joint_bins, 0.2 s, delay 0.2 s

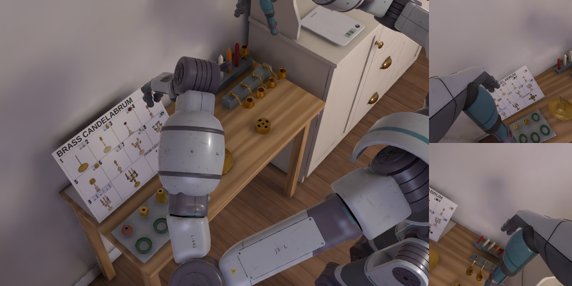R joints 72 38 -45 116 45 -102 52, 680 -140 469, 0 0 -100, 100 0 0, 119, tips 21 -14 152, 30 130 154, 6 130 155. L joints 57 59 -23 126 58 -98 43, 595 318 490, 0 0 -100, -100 0 0, 119, tips 22 13 152, 30 -129 154, 6 -130 154. Torso joints 549. Base. Camera -68 888 1485, 41 -45 -79, -75 -67 -1

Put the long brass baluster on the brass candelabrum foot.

128 128 128 128 128 128 128 255 128 128 128 128 128 128 128 128 128 104 132 134 117 133 160 113 205 128 123 128 128 134 128 128 134 128 128 128 128 128
